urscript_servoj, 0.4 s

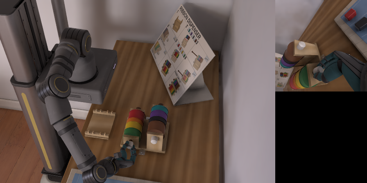R joints 93 86 44 64 -2 83 3, 324 -261 37, 0 100 -1, 64 -1 -77, 16, tips 12 23 105, 17 52 105, 3 52 105. Torso joints 575. Base. Camera 481 -948 1024, -13 70 -70, 98 18 0
servoj([1.6170, 1.5096, 0.7615, 1.1232, -0.0312, 1.4434, 0.0569])
rq_move(205)
set_thumb([0.012, 0.023, 0.105])
set_index([0.017, 0.052, 0.105])
set_middle([0.003, 0.052, 0.105])
set_torso([0.575])
set_base([0.000, 0.000, 0.0000])

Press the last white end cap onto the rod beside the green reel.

servoj([1.6188, 1.5078, 0.7607, 1.1299, -0.0307, 1.4393, 0.0563])
rq_move(253)
set_thumb([0.014, 0.045, 0.097])
set_index([0.017, 0.039, 0.100])
set_middle([0.004, 0.043, 0.102])
